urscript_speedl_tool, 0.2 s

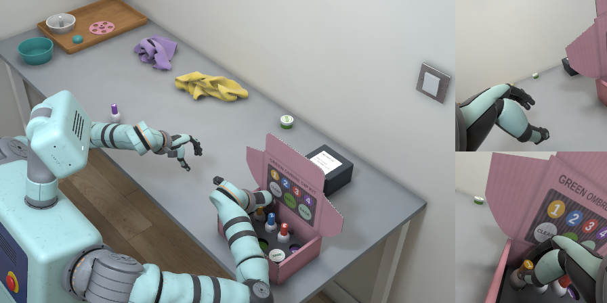R 87 1244 1164, 2 93 38, 94 -14 30, 12, tips 13 25 105, 19 50 106, 4 49 105. L -101 1175 1285, 39 92 -4, -46 16 -87, 47, tips 13 -9 105, 18 -69 105, 4 -69 105. Base. Camera 2070, 0 67 75, 100 0 0

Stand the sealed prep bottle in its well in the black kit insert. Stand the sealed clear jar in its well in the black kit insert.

speedl(in_tool([0.000, 0.000, 0.000, 0.00, 0.00, 0.00]), a=5) # right
rq_move(214) # right
set_thumb([-0.008, -0.075, 0.020]) # right
set_index([0.006, 0.052, 0.015]) # right
set_middle([0.002, 0.027, 0.008]) # right
speedl(in_tool([0.000, 0.000, 0.000, 0.00, 0.00, 0.00]), a=5) # left
rq_move(104) # left
set_thumb([0.000, 0.000, 0.000]) # left
set_index([0.000, 0.000, 0.000]) # left
set_middle([0.000, 0.000, 0.000]) # left
set_base([0.000, 0.000, 0.00])
